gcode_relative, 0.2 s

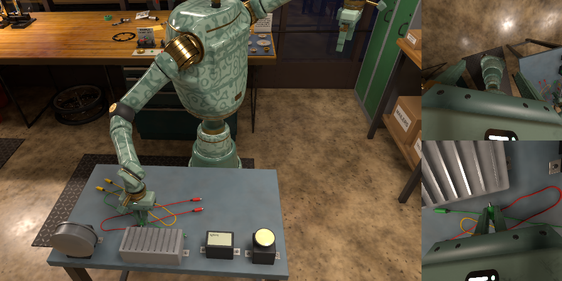R 149 -665 47, 9 -13 -99, -87 -49 -1, 12. L 511 133 477, 0 0 -100, 0 -100 0, 110. Base. Camera 723 -1021 937, -45 61 -65, 83 56 -4

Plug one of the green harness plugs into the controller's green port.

T1 G91 G1 X2.0 Y-6.8 Z1.3 A-4.1 B-2.2 C0.2 S0.5
